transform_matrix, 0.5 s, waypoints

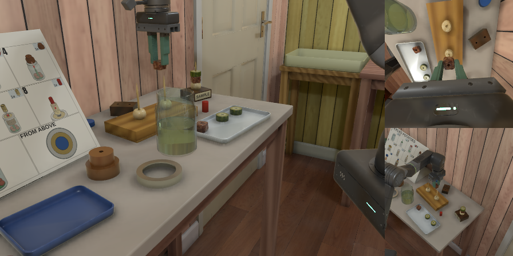R 598 -299 171, 0 0 -100, 75 -66 0, 27. Camera 551 628 340, -4 -93 -37, -100 5 -2
matrix: 0.657 0.754 0.000 0.598 0.754 -0.657 0.003 -0.299 0.002 -0.002 -1.000 0.171; gripper: 0.027

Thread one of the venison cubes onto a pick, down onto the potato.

matrix: 0.658 0.753 0.000 0.591 0.753 -0.658 0.003 -0.310 0.003 -0.002 -1.000 0.156; gripper: 0.026
